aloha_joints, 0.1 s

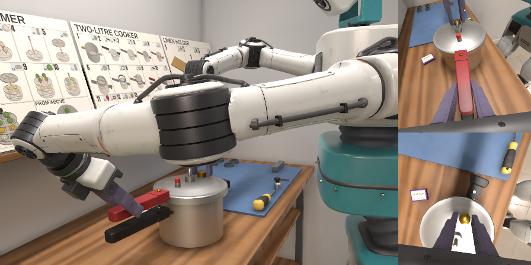R joints 107 26 -106 103 103 -78 -9, 428 -82 160, 0 0 -100, -99 12 0, 32. L joints 82 39 -89 61 -49 85 -94, 520 160 141, -25 -66 -71, -93 35 0, 30. Torso joints 373. Base. Camera 194 789 412, 26 -95 -16, -97 -26 -3
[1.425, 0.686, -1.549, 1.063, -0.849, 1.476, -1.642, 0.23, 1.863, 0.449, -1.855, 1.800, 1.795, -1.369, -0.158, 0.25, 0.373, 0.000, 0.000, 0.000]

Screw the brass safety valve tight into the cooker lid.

[1.425, 0.687, -1.548, 1.062, -0.847, 1.477, -1.642, 0.00, 1.856, 0.443, -1.849, 1.798, 1.786, -1.379, -0.238, 0.00, 0.373, 0.000, 0.000, 0.000]
